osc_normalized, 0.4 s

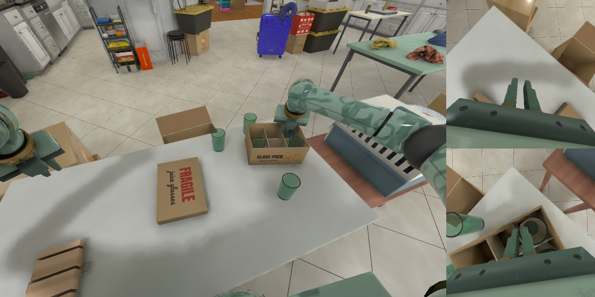R 615 -370 894, 35 -18 -92, -44 -90 1, 8. L 504 361 982, 33 23 -91, 57 -82 0, 14. Base. Head -12 47. Camera 156 -17 1342, 66 -14 -73, -21 -98 0

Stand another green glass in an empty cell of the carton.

[0.002, 0.002, 0.000, -0.002, -0.001, 0.000, 0.74, 0.000, 0.000, 0.000, 0.000, 0.000, 0.000, 0.75, 0.000, 0.000, 0.000, 0.000, 0.000]
